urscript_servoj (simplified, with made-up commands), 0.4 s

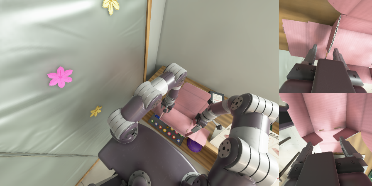R joints -7 51 19 89 2 30 -85, 436 -135 855, -16 0 -99, 99 0 -16, 93. L joints -11 62 12 95 0 11 11, 442 115 794, 0 0 -100, 0 -100 0, 56. Torso joints 768. Base. Head 39 56. Camera -3 44 1632, 43 35 -83, 63 -78 0
right: servoj([-0.1303, 0.8848, 0.3255, 1.5609, 0.0421, 0.5285, -1.4775])
right: rq_move(4)
left: servoj([-0.1922, 1.0794, 0.2108, 1.6548, -0.0030, 0.2001, 0.1977])
left: rq_move(103)
set_torso([0.768])
set_base([0.000, 0.000, 0.0000])
set_head([0.6804, 0.9823])

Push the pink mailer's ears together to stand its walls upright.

right: servoj([-0.1292, 0.8417, 0.3831, 1.6321, 0.0469, 0.3649, -1.4909])
right: rq_move(3)
left: servoj([-0.1924, 1.0778, 0.2110, 1.6563, -0.0033, 0.1999, 0.1981])
set_base([0.000, 0.000, 0.0001])
